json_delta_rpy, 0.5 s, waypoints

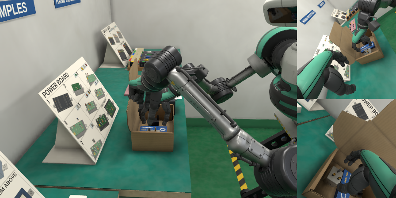R 557 19 94, 15 -2 -99, 99 4 15, 60, tips 15 9 125, 24 84 125, 6 84 125, -10 40 66, -21 39 60. L 560 219 236, 17 -10 -98, -31 94 -15, 60, tips 15 -9 125, 24 -84 125, 6 -85 126, -10 -41 66, -21 -39 59. Base. Camera 487 858 571, 10 -90 -42, -100 -9 -3

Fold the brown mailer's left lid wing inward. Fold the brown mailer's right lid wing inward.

{"right": {"position": {"x": -50.0, "y": -57.3, "z": 66.1}, "rotation": {"roll": -7.1, "pitch": -4.0, "yaw": 27.8}, "grip": 0.63, "thumb": {"thumb_x": 0.0, "thumb_y": -0.6, "thumb_z": 0.0}, "index": {"index_x": 0.0, "index_y": 0.6, "index_z": 0.0}, "middle": {"middle_x": 0.0, "middle_y": 0.6, "middle_z": 0.0}, "ring": {"ring_x": 0.0, "ring_y": 0.1, "ring_z": 0.0}, "little": {"little_x": 0.2, "little_y": -0.1, "little_z": 0.0}}, "left": {"position": {"x": 37.4, "y": -68.4, "z": 8.7}, "rotation": {"roll": -3.1, "pitch": -15.2, "yaw": -28.3}, "thumb": {"thumb_x": 0.1, "thumb_y": 0.5, "thumb_z": 0.0}, "index": {"index_x": 0.0, "index_y": -0.2, "index_z": 0.0}, "middle": {"middle_x": 0.0, "middle_y": -0.2, "middle_z": 0.0}, "ring": {"ring_x": 0.0, "ring_y": 0.1, "ring_z": -0.5}, "little": {"little_x": 0.2, "little_y": 0.0, "little_z": 0.0}}}
